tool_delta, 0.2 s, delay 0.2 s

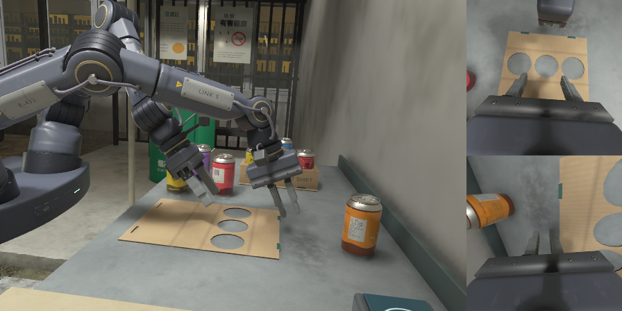R 139 265 700, 41 91 -6, -90 42 13, 20. L -37 252 730, 62 78 -8, -14 1 -99, 69. Base. Camera 1142, 1 21 98, 100 -6 0

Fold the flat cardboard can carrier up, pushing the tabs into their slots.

R501499504500500500500 L499505526500503500500 B500500500
